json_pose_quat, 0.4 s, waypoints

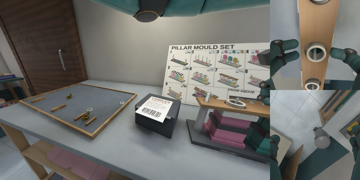R 331 -335 317, 0 0 -100, 42 91 0, 126, tips 0 -75 146, 12 74 147, -12 74 147. L 503 -82 102, -2 -2 -100, 93 36 -2, 51, tips 0 33 130, 12 -35 134, -12 -35 134. Base. Head 40 22. Camera 178 60 223, 71 60 -37, 64 -76 0
{"right": {"position": [0.331, -0.335, 0.317], "rotation": [0.001, 0.216, 0.976, 0.000], "gripper": 0.126, "thumb": [0.000, -0.075, 0.146], "index": [0.012, 0.074, 0.147], "middle": [-0.012, 0.074, 0.147]}, "left": {"position": [0.503, -0.082, 0.102], "rotation": [0.001, -0.567, -0.824, 0.013], "gripper": 0.051, "thumb": [0.000, 0.033, 0.130], "index": [0.012, -0.035, 0.134], "middle": [-0.012, -0.035, 0.134]}, "base": [0.000, 0.000, 0.000], "head": [0.700, 0.382]}

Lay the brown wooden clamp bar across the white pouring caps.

{"left": {"position": [0.498, -0.071, 0.131], "rotation": [0.006, -0.576, -0.818, 0.015], "gripper": 0.056, "thumb": [0.000, 0.037, 0.132], "middle": [-0.012, -0.035, 0.135]}}
